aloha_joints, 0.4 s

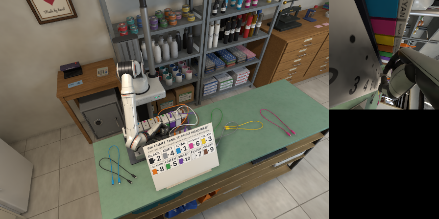R joints 17 49 91 10 113 105, 566 71 925, 30 79 -53, -93 37 3, 0, tips 24 53 154, 26 81 157, 9 64 89, -14 61 80, -31 59 72. Torso joints 584. Base. Camera 1256 -156 1960, -66 19 -73, 35 93 -7
[0.299, 0.864, 1.597, 0.168, 1.964, 1.837, 0.00, 0.024, 0.053, 0.154, 0.026, 0.081, 0.157, 0.009, 0.064, 0.089, -0.014, 0.061, 0.080, -0.031, 0.059, 0.072, 0.584, 0.000, 0.000, 0.000]

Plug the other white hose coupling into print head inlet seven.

[0.320, 0.820, 1.611, 0.129, 2.008, 1.824, 0.04, 0.023, 0.046, 0.154, 0.025, 0.088, 0.157, 0.009, 0.063, 0.092, -0.014, 0.060, 0.081, -0.031, 0.058, 0.074, 0.584, 0.000, 0.000, 0.000]
